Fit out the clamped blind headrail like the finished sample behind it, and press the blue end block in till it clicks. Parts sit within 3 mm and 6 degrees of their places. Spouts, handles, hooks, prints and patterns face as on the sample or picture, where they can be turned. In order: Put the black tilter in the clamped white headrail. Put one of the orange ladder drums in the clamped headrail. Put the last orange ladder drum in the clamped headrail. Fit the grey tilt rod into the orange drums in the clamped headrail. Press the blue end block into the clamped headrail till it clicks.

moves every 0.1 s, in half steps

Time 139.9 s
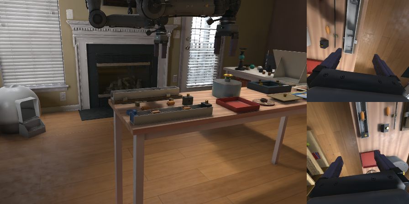C517 R582521514500600500460500592094e496475484 L510536600500600500460500592094e421484585

hold
B500496500
B500487500
B500475500
B500463500
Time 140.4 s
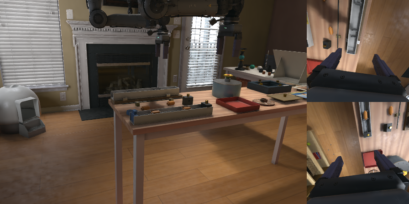C517 R583522509500600500460500592094e498475479 L512536596500600500460500592094e424484580

B500453500
B500445500
B500440500
B500438500
B500438500
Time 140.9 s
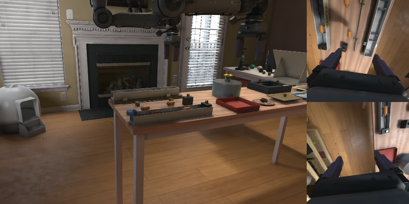C517 R597521477500600500460500592094e511475451 L526536564500600500460500592094e436484552

B500441500
B500446500
B500453500
B500463500
B500474500
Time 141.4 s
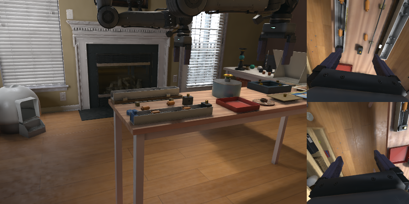C517 R608521453500600500460500592094e522475426 L537536540500600500460500592094e447484527

B500486500
hold
hold
hold
hold
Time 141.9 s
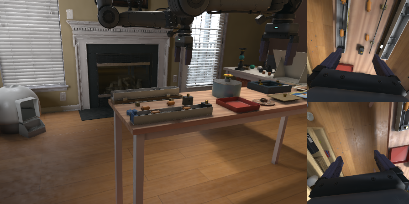C517 R608521452500600500460500592094e523475422 L537536539500600500460500592094e448484524

hold
hold
hold
R500510500e500510500 L500510500e500510500
R500526500e500526500 L500526500e500526500
R498542500e500538500 L498540500e500538500
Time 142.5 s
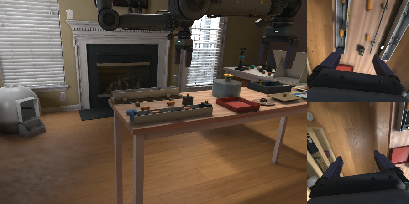C517 R608526452500600500460500592094e523478422 L537540539500600500460500592094e448487524

R500548500e500542500 L500548500e500540500
R500548500e500542500 L500550500e500540500
R500542500e500540500 L500542500e500540500
R500534500e500540500 L500534500e500540500
R500520500e500534500 L500520500e500534500
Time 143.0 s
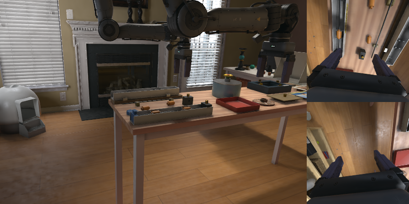C517 R608537452500600500460500592094e523489422 L537552539500600500460500592094e448498524

hold
hold
hold
hold
hold
L504504504
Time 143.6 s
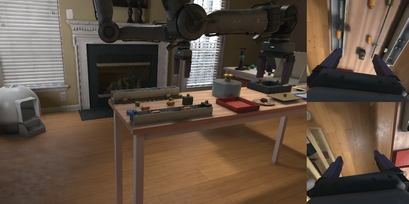C517 R608537452500600500460500592094e523491422 L537552539500600500460500592094e448500524

L509512511
L522528528500502500500
L534544543500504500500
L544558554500504500500
L547568558500504500460
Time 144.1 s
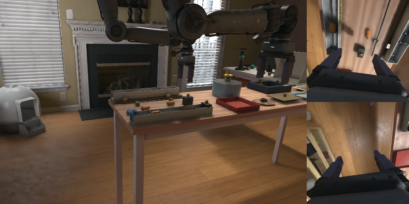C517 R608537452500600500460500592094e523491422 L543560546500600500462500592094e457498526

L540568552500504498460
L531562539502504498460
L516544521
L505524506500500500465
L500510500
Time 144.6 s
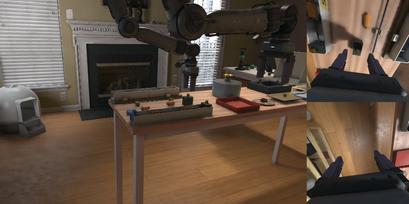C517 R608537452500600500460500592094e523491422 L551575556500600500465500593054e468494532

hold
hold
hold
hold
L500514500
L500530500
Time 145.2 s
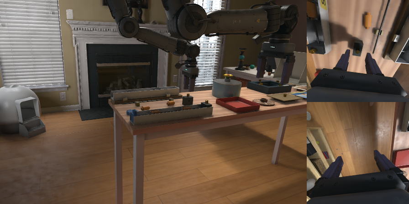C517 R608537452500600500460500592094e523491422 L551577556500600500464500593048e469494532

L500540498500502498500
L500544498
L500536500
L500522500
L500510500
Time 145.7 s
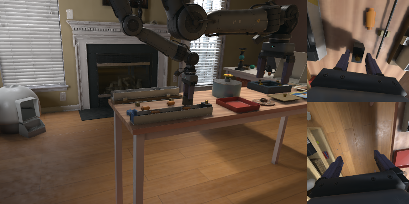C517 R608537452500600500460500592094e523491422 L551586556500600500465500594048e473492533

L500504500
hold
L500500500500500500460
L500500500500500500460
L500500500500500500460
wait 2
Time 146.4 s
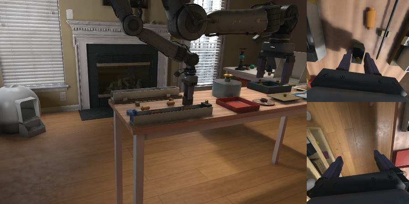C517 R608537452500600500460500592094e523491422 L551587556501600500465500594032e473492533

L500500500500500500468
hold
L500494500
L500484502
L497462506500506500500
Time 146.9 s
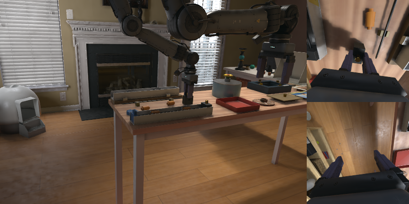C517 R608537452500600500460500592094e523491422 L551584556501600500466500594031e472492533

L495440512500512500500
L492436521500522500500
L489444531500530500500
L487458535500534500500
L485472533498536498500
